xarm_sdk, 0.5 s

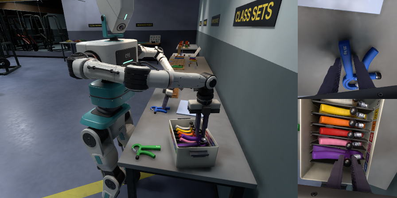R 567 -76 141, 0 0 -100, 91 42 1, 17. L 238 345 18, -24 -9 -97, 35 -94 0, 30. Base. Camera 616 -768 606, -38 83 -40, 91 41 -1
right.set_servo_cartesian([567.0, -75.8, 140.6, 179.7, -0.1, 115.1])
right.set_gripper_position(115)
left.set_servo_cartesian([238.4, 345.0, 17.6, -179.8, 14.7, 20.3])
left.set_gripper_position(201)
base.move(0.0, 0.0, 0.0)

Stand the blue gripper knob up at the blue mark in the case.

right.set_servo_cartesian([566.9, -75.6, 95.4, 179.7, -0.1, 115.1])
right.set_gripper_position(2)
left.set_servo_cartesian([238.5, 345.0, 17.8, -179.9, 14.7, 20.3])
left.set_gripper_position(0)
base.move(0.1, 0.0, 0.0)
